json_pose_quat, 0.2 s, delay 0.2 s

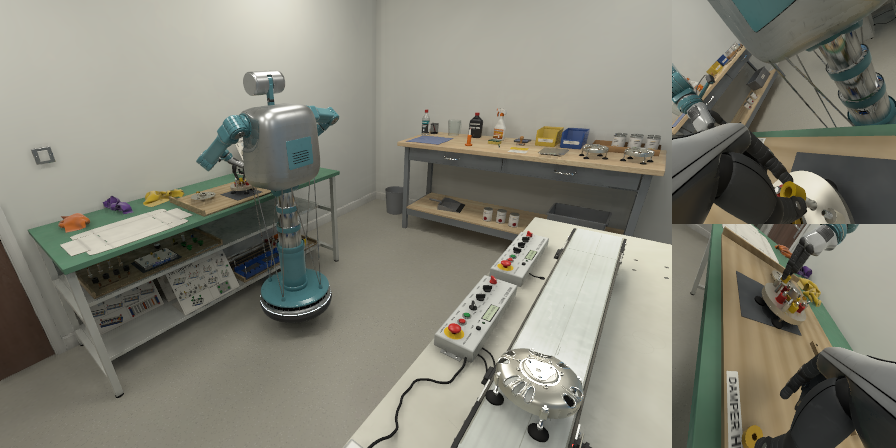R 302 -283 76, 0 0 -100, 68 73 0, 32, tips 15 14 124, 15 80 125, 6 44 74. L 392 31 118, 0 0 -100, 64 77 0, 8, tips 16 -30 124, 15 -62 126, 7 -44 66. Base. Camera -1534 1246 739, 62 -67 -41, -75 -66 -4
{"right": {"position": [0.302, -0.283, 0.076], "rotation": [0.001, -0.365, -0.931, -0.001], "gripper": 0.032, "thumb": [0.015, 0.014, 0.124], "index": [0.015, 0.080, 0.125], "middle": [0.006, 0.044, 0.074]}, "left": {"position": [0.392, 0.031, 0.118], "rotation": [0.001, -0.340, -0.940, -0.002], "gripper": 0.008, "thumb": [0.016, -0.030, 0.124], "index": [0.015, -0.062, 0.126], "middle": [0.007, -0.044, 0.066]}, "base": [0.000, 0.000, 0.000]}

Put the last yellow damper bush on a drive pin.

{"right": {"position": [0.298, -0.293, 0.070], "rotation": [0.000, -0.344, -0.939, 0.000]}, "left": {"position": [0.393, 0.031, 0.117], "rotation": [-0.001, -0.340, -0.941, -0.002], "gripper": 0.000, "thumb": [0.017, -0.037, 0.123], "index": [0.016, -0.055, 0.124]}}
